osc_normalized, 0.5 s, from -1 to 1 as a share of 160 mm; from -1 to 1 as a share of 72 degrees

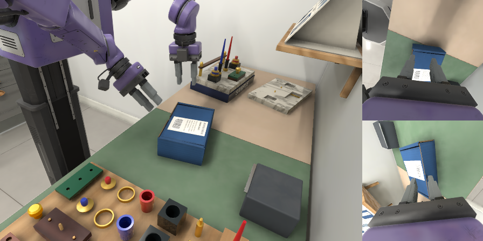R 425 -23 123, 72 14 -68, -67 -14 -73, 30. L 469 117 161, 14 3 -99, 97 20 14, 40. Base. Camera 736 -518 466, -33 76 -57, 89 44 8

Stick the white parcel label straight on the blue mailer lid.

[-0.047, -0.256, 0.321, -0.063, 0.330, 0.002, -0.70, -0.173, 0.244, 0.182, 0.000, 0.000, 0.000, -0.85, 0.000, 0.000, 0.000]
